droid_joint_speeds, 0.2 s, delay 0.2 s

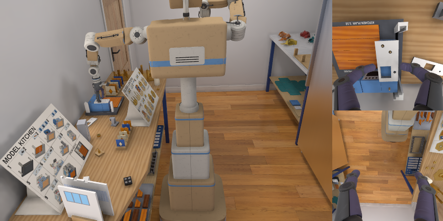R joints 115 10 -101 90 -84 25 79, 391 -119 398, 0 0 -100, 0 100 0, 126, tips 0 -74 146, 0 74 147. L joints -20 89 -32 79 -38 10 83, 157 640 102, 1 -4 -100, -100 -1 -1, 51, tips 0 34 132, 0 -34 133. Torso joints 752. Base. Camera -1545 -26 959, 87 10 -49, 8 -99 -7

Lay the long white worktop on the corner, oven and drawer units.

[0.00, 0.00, 0.00, 0.01, 0.00, 0.00, 0.01, 0.00, 0.000, 0.000, 0.000, 0.000, 0.000, 0.000, 0.02, 0.71, -0.95, 0.46, 1.00, 0.22, -0.76, 0.60, 0.000, 0.000, 0.000, 0.000, 0.005, -0.002, 0.000, 0.000, 0.000, 0.00]
